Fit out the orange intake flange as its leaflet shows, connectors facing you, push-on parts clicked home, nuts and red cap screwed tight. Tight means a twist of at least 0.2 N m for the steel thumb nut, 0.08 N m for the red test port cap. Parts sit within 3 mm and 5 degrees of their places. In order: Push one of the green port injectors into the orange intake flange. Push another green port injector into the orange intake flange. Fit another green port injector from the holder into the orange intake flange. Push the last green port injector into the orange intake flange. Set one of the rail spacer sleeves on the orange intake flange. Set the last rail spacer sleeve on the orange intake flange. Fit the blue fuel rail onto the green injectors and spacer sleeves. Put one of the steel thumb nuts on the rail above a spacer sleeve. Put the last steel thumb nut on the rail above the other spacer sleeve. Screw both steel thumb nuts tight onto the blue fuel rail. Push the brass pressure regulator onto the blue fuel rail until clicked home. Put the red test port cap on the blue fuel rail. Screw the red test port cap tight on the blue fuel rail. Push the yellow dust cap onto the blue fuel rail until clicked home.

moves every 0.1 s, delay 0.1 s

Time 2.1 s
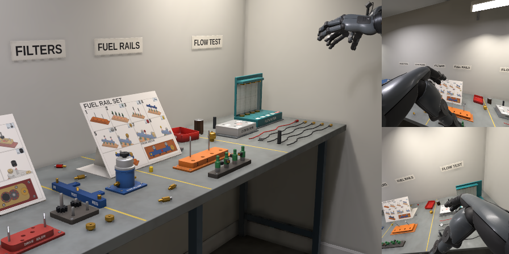C513 R669524784441565451441507580096t517487622i529606624m506607625r482607621e766563784 L619517633470564571591542500096t517513622i529394623m506393625r482393621e725509543

R500481500e500481500 L500481500e500481500
R500481500e500481500 L501481500e500482500
R500483499e501482498 L501483500e500482500
R500488499e503486496 L500488500e500482500
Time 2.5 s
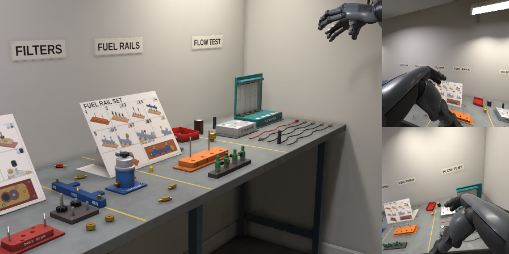C513 R669515784441565451441507580096t517487622i529606624m506607625r482607621e766554784 L619508633470564571591542500096t517513622i529394623m506393625r482393621e725501543

R500493500 L500493500e500489500
hold
R500500500
hold
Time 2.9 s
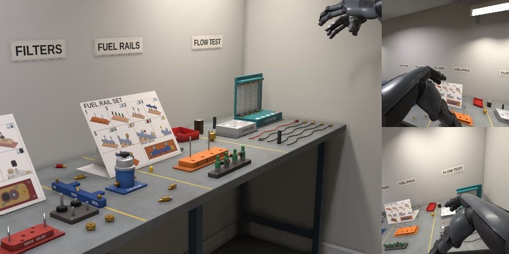C513 R669513784441565451441507580096t517487622i529606624m506607625r482607621e766551783 L619506633470564571591542500096t517513622i529394623m506393625r482393621e726496543

hold
hold
L500500499
L499502496499500500500
L498506490498499501500
